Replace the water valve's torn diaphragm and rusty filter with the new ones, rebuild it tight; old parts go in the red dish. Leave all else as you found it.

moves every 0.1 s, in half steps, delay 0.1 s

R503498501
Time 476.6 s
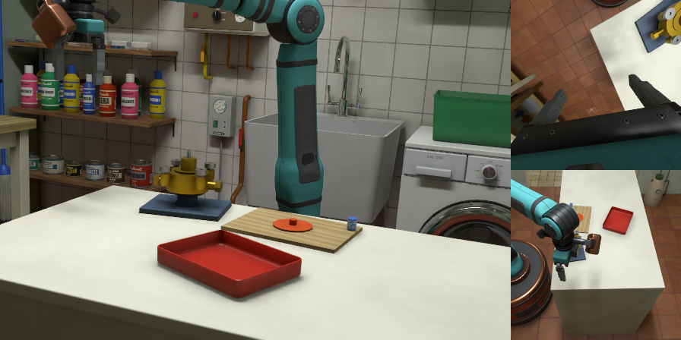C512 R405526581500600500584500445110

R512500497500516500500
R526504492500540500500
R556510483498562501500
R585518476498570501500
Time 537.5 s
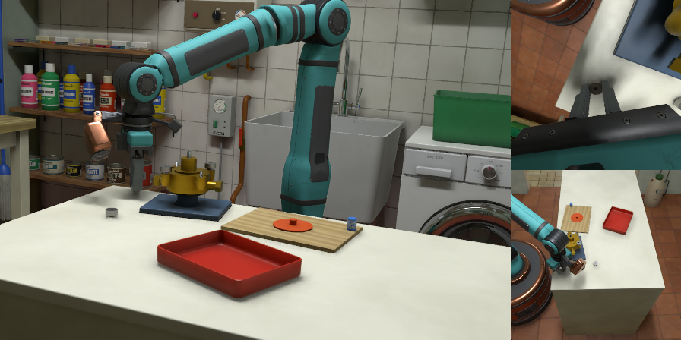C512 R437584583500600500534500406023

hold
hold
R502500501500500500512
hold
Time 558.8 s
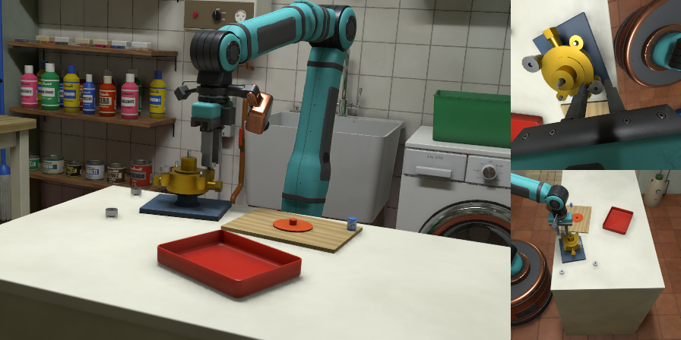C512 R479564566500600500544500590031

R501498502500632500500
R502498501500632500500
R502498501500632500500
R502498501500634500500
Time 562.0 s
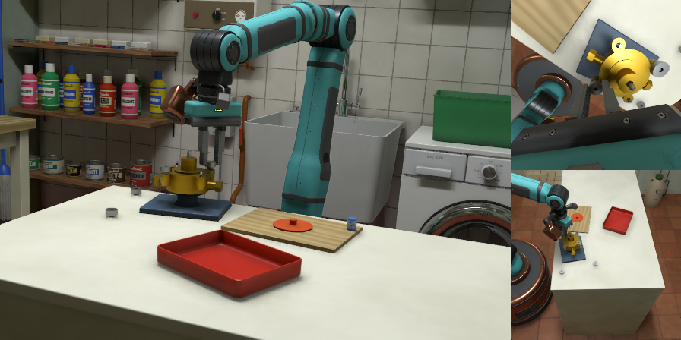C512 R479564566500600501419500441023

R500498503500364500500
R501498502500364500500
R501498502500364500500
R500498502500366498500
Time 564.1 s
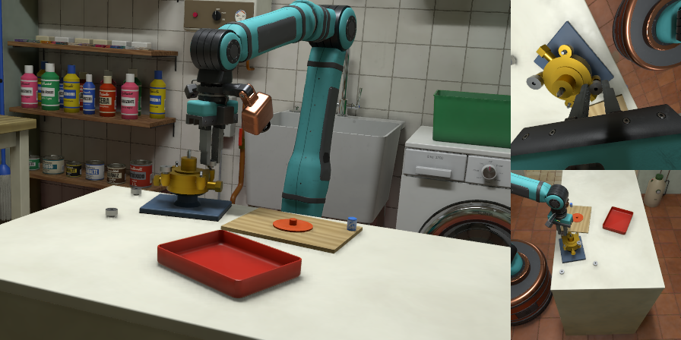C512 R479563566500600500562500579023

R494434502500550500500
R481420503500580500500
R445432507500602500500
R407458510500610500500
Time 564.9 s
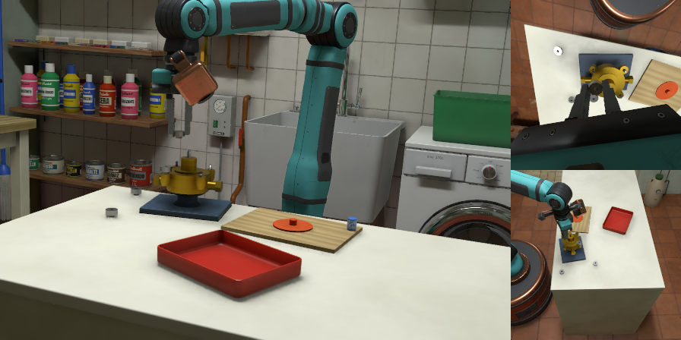C512 R458549568501600500600499497023

R364544516500610502500
R387582513501610504500
R420618511502610503500
R448636508501610502500
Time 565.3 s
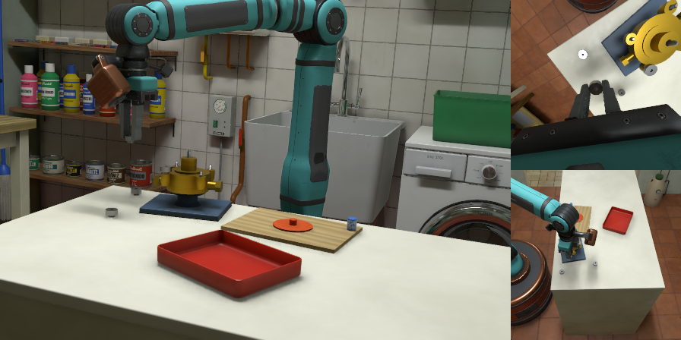C512 R434555571501600500575499434023

R473630504500608503500
R490612501501604503500
R497578501501582503500
R502550500500554502500
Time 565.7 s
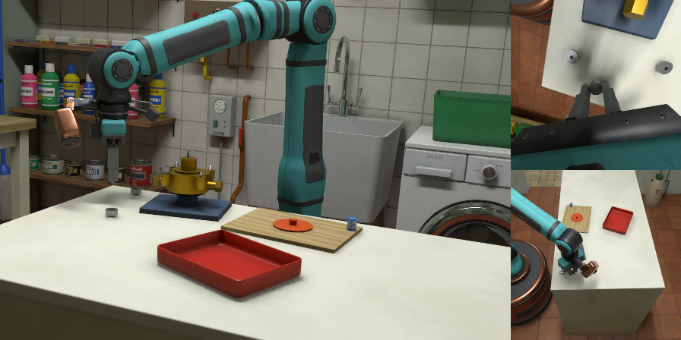C512 R426578572500600500518500402023

R502524500500526500500
hold
R502500502500502500500
hold
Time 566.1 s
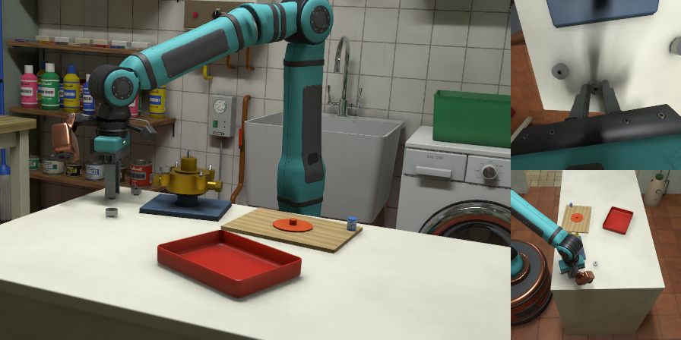C512 R426585572500600500493500400023

hold
R502500502500500500512
hold
hold
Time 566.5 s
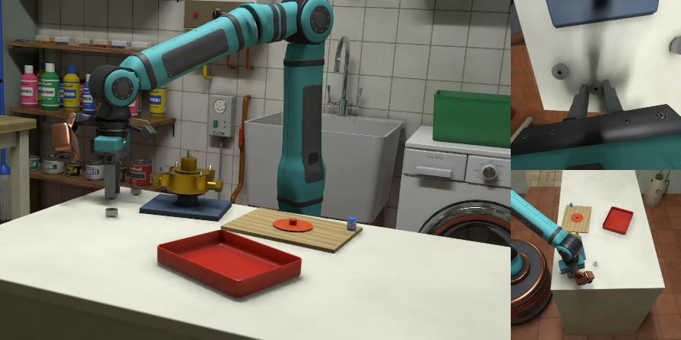C512 R426585572500600500493500400035

hold
R502488500500504500500
R502472500500512500500
R504440498500538500500
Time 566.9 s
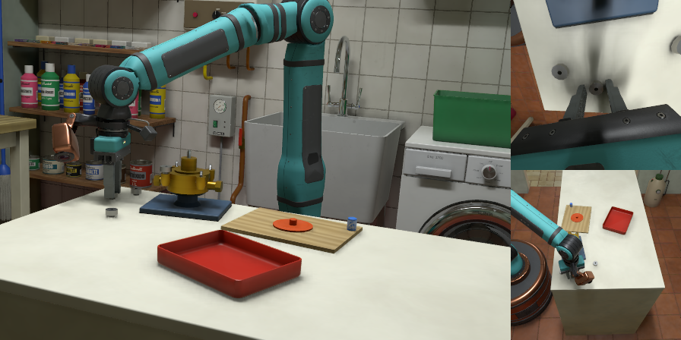C512 R426584572500600500492500400035

R508406497500572500500
R521380489500602502500
R538366479501614502500
R562382462500616500500
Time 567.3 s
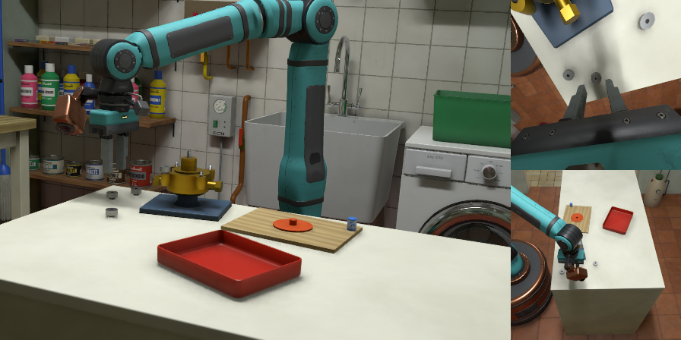C512 R428568571500600500449500414035

R585416447500610500500
R602452435501606499500
R608478433501606498500
R603492436499608497500
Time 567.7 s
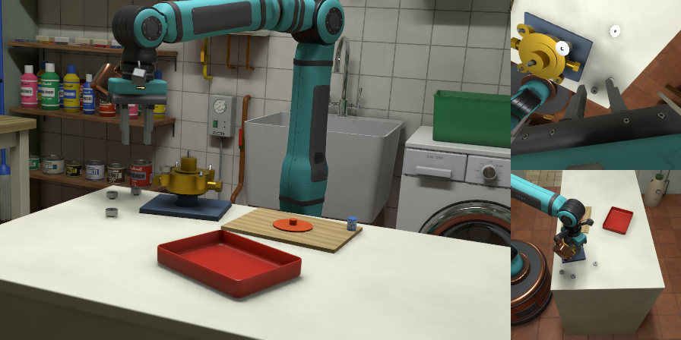C512 R440554563499600500409499458035

R583500449498612499500
R562500462498608500500
R535500480500576498500
R517500492500538498500
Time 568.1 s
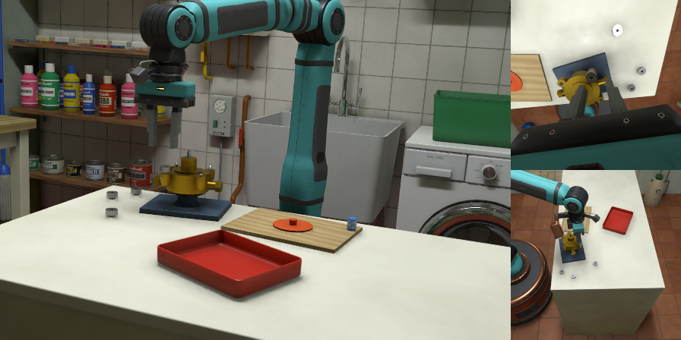C512 R457553552499600500405499531035

hold
hold
hold
R501510502
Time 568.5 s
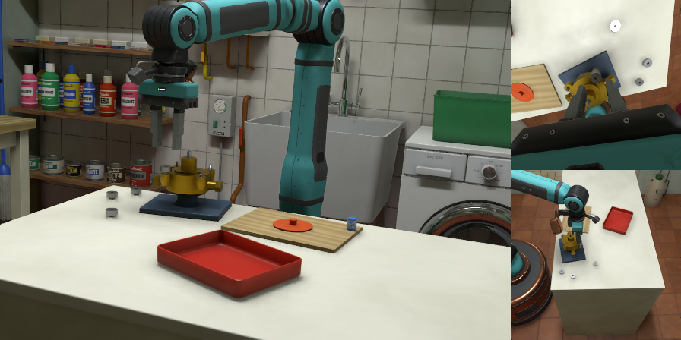C512 R458554552500600500408500540035

R501522502
R501540502
R500548500
R501546502
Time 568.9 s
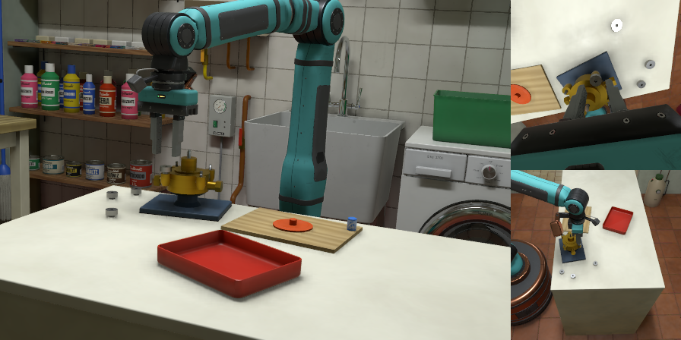C512 R458557552500600500408500540035

R501534502
R503518503
R503506501
hold
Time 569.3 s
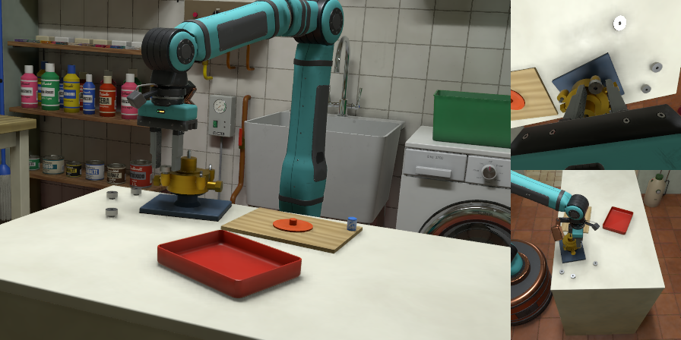C512 R458565552500600500408500540035

hold
R500498500500454500466
R500498500500410500500
R501498502500374500500
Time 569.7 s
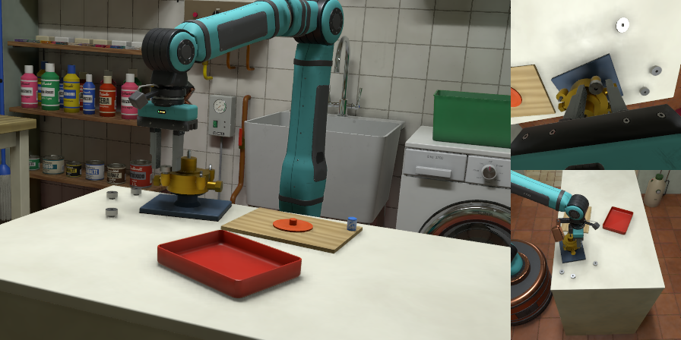C512 R458565552500600500404500527025

R500498502500368500500
R500498502500368500500
R501498502500368500500
R502498501500368500500
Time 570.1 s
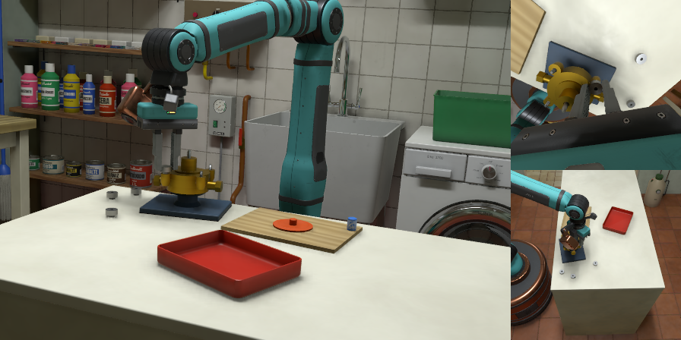C512 R458565552500600500414500449023

R502498501500368500500
R501498501500368500500
R501498502500368500500
R501498502500368500500
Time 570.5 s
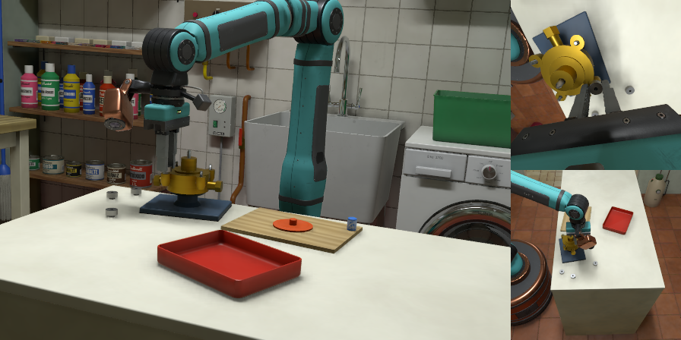C512 R458564552500600500468500405023

R500498502500368500500
R500498502500368500500
R501498502500368500500
R502498501500368500500
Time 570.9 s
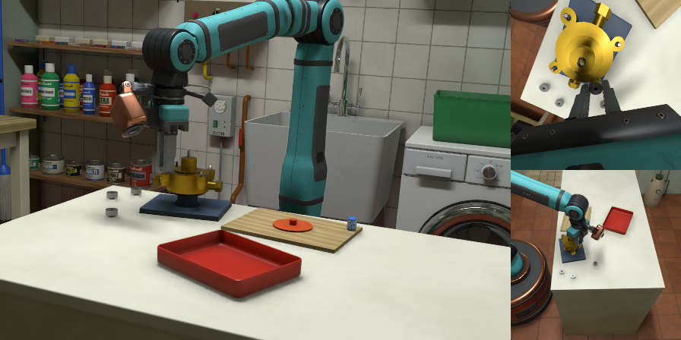C512 R458564552500600500556500417023

R502498501500368500500
R501498502500368500500
R501498502500368500500
R501498502500368500500
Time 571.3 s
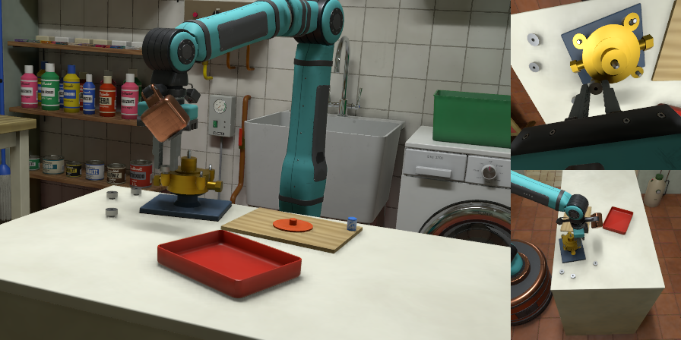C512 R458564552500600500596500473023

R500498502500368500500
R502498502500368500500
R501498503500366500500
R502498501500366500500
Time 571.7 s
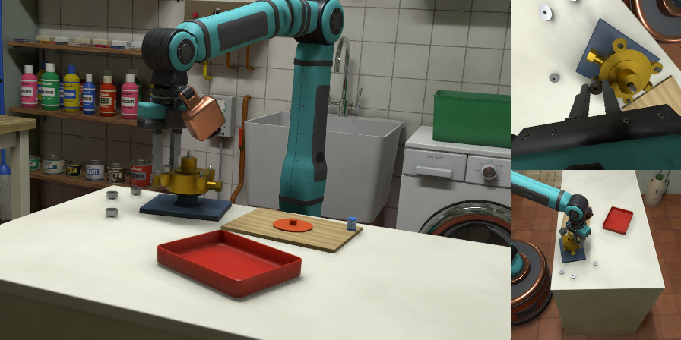C512 R458564552500600499580500560023

R501498501500368500500
R501498502500368500500
R501498502500368500500
R500498502500368500500
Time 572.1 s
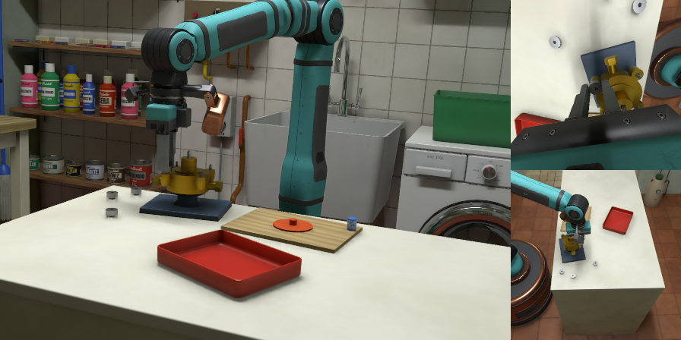C512 R458564552500600500521500598023

R500498502500368500500
R502498502500388500500
R501498503500430500500
hold
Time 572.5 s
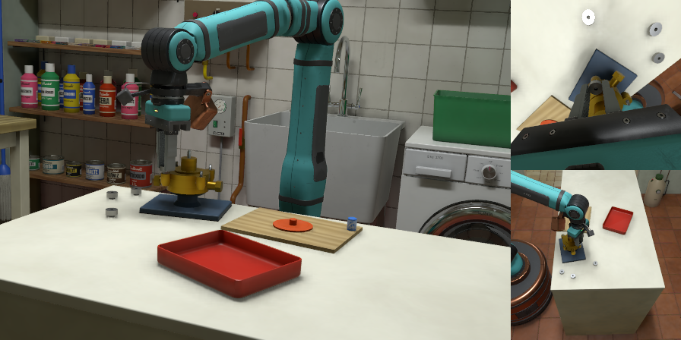C512 R458564552500600500440500580023

R502498501
hold
hold
R502498501500546500510
R502498501500592500508
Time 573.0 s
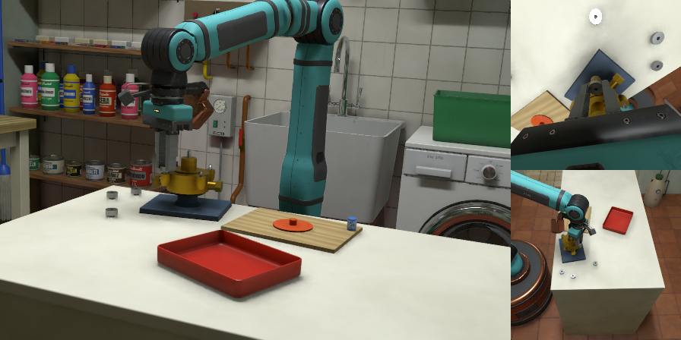C512 R458564552500600500435500576023

R502498501500626500500
R501498503500632500500
R499498502500632500500
R500498502500632500500
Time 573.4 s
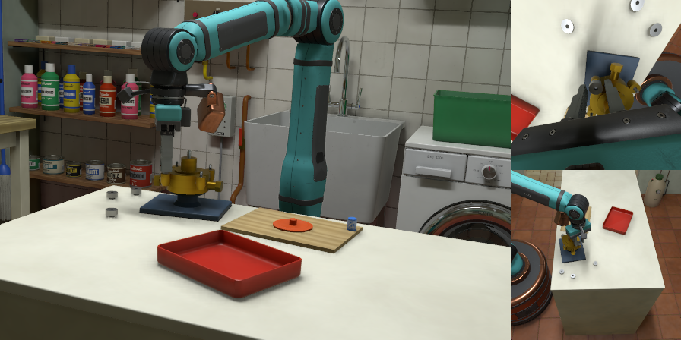C512 R458564552500600500492500600031

R500498500500632500500
R503498501500632500500
R501498502498632501500
R501498501499632501500
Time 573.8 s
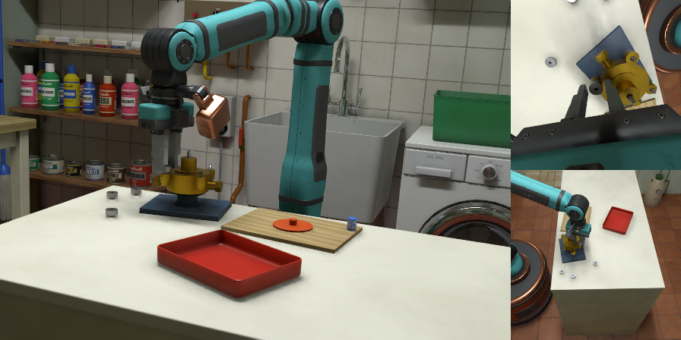C512 R458564552500600500567499574031

R502498501499632502500
R502498501500632500500
R502498502500632500500
R500496502500632500500
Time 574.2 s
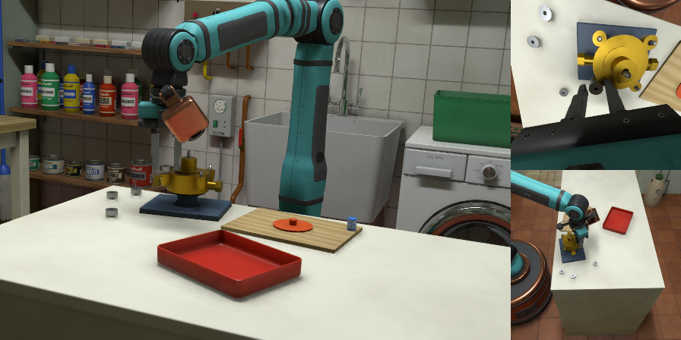C512 R458564552500600500599500512031

R500496502500632500500
R501498502500632500500
R501498502501634502500
R501498501500634503500
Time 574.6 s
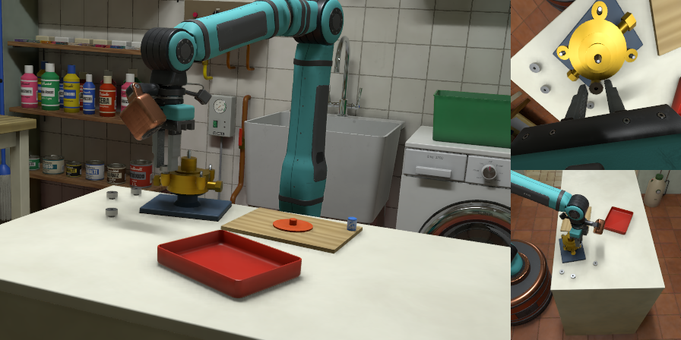C512 R458564552501600500570500428031

R502498501501632503500
R502498501499632502500
R502498500500632500500
R502498502500632500500
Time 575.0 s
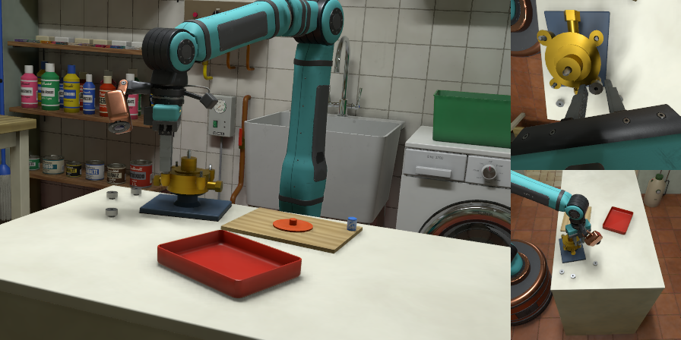C512 R458564552500600500495500400031

R500498502500632500500
R501498502500632500500
R501498502500632500500
R502498501500632500500
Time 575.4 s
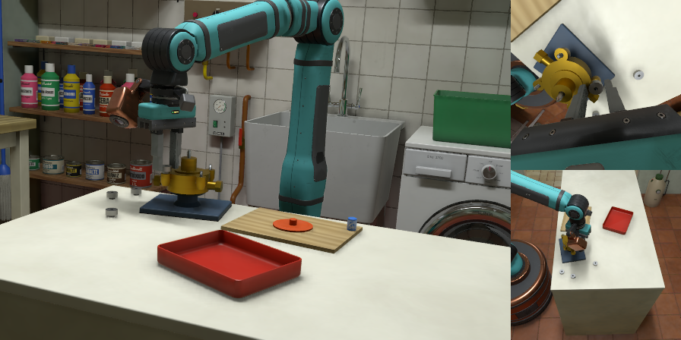C512 R458564552500600500424500435031

R502498501500632500500
R502498501500632500500
R502498502500612500500
R500498502500570500500
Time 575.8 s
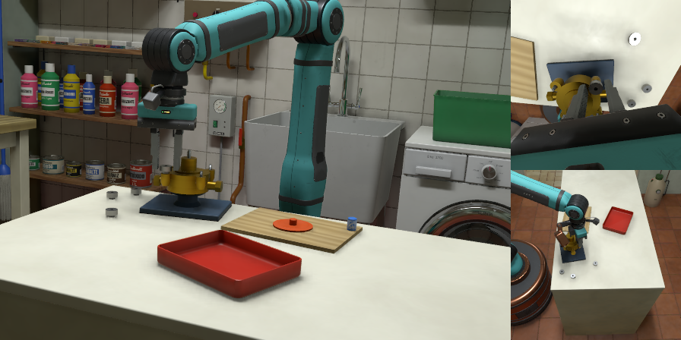C512 R458564552500600500401500511031

hold
hold
hold
R503496501502454499469
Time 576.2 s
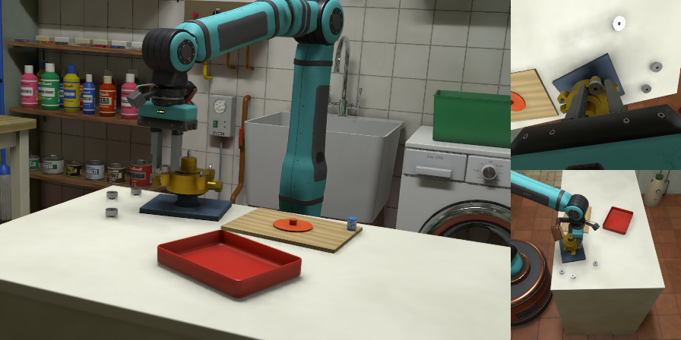C512 R458565552500600500409500541031

R503496501500408500500
R501496502500374500500
R500496500500368500500
R502496500500368500500
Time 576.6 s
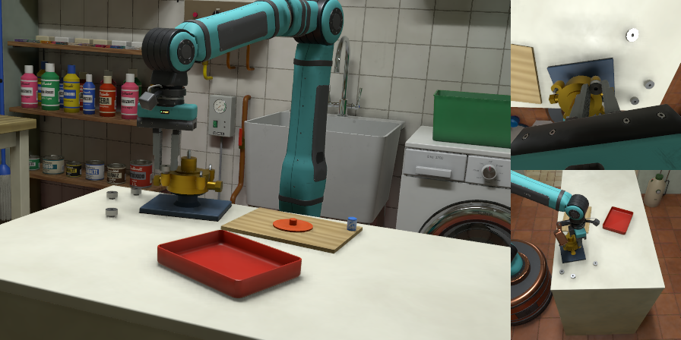C512 R458564552500600500400500499021

R502496500500368500500
R502496501500368500500
R502496501500366500500
R501496501500366500500
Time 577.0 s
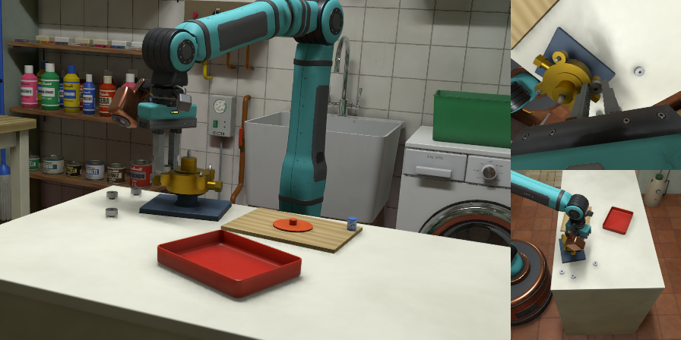C512 R458564552500600500432500426021

R501496502500368500500
R503496501500368500500
R502496502500368500500
R502496500500368500500
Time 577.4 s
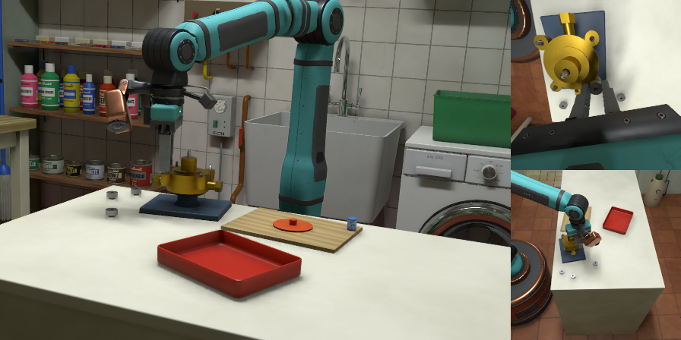C512 R458564552500600500497500400021

R502496501500368500500
R502496501500368500500
R502496501500368500500
R501496502500368500500
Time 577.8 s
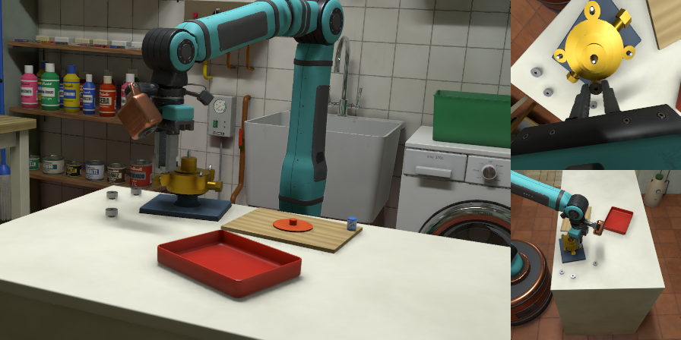C512 R458564552500600500578500437021

R501496502500368500500
R502496501500366500500
R502496502500366500500
R502496502500368500500
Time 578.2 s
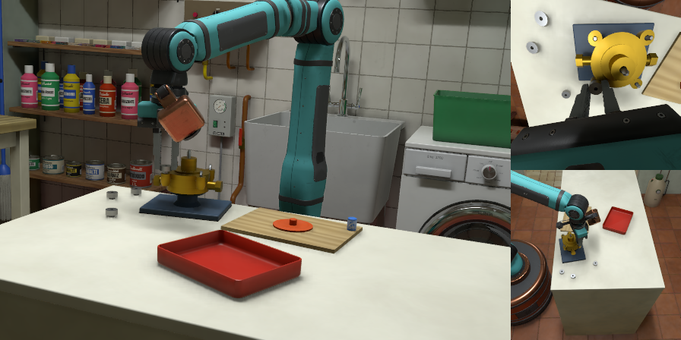C512 R458564552500600500599500514021

R502496501500368500500
R502496501500368500500
R501496501500368500500
R501496502500368500500
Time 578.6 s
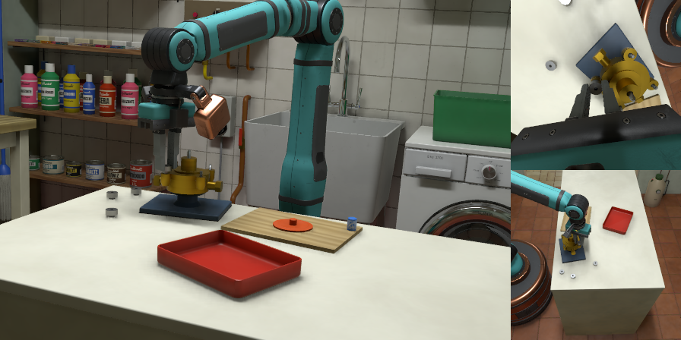C512 R458564552500600500566500575021

R501496502500368500500
R500496502500368500500
R500496502500368500500
R502496500500388500500
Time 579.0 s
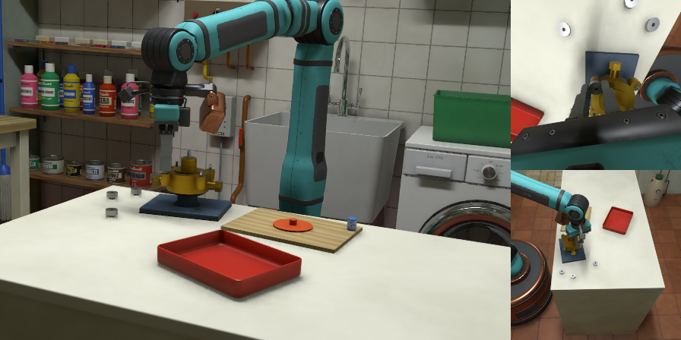C512 R458564552500600500480500598021

R502496501500430500500
hold
hold
hold
